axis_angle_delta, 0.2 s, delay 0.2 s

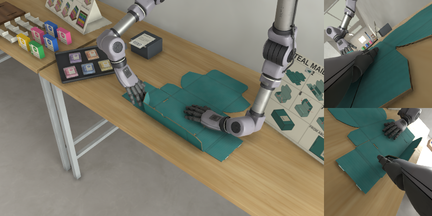R 241 -298 872, 8 -34 -94, -20 92 -35, 29, tips 56 104 74, 30 143 98, 5 154 102, -20 145 98, -44 122 85. L 101 32 768, 0 -41 -91, 1 91 -41, 30, tips 56 -104 75, 30 -143 97, 5 -154 102, -20 -145 98, -44 -122 86. Base. Camera 1069 679 1915, -55 -50 -67, -68 73 0

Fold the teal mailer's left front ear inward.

right position: -4.5 3.1 0.0; rotation: 0.03 0.00 -1.00 14.6; gripper: 2.9; thumb: -0.1 0.0 0.0; index: 0.0 0.1 -0.1; middle: 0.0 0.0 0.0; ring: 0.0 0.0 0.0; little: 0.0 0.0 0.0
left position: -0.1 0.4 -1.1; rotation: 0.99 0.09 0.07 4.5; gripper: 1.5; thumb: 0.0 0.0 0.0; index: -0.2 1.4 1.3; middle: 0.0 1.3 1.3; ring: 0.1 0.6 0.7; little: 0.0 0.1 0.0
base: 0.0 0.0 0.0
